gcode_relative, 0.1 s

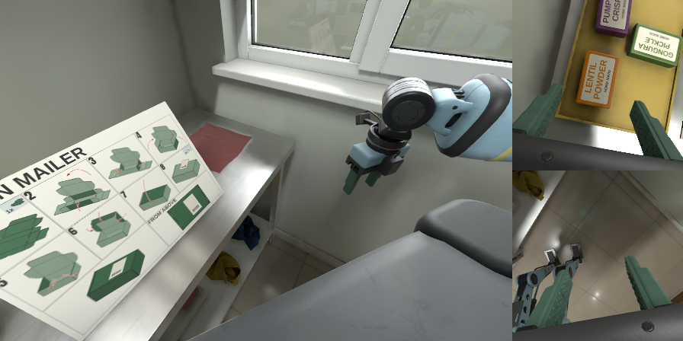R 346 -386 1024, 0 1 -100, 0 -100 -1, 60. L 620 451 1011, 28 -38 -88, -79 -61 1, 76. Base. Head -22 45. Camera 147 -31 1392, 65 -27 -71, -38 -93 0

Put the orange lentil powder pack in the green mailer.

T2 G91 G1 X0.4 Y-0.4 Z-1.6
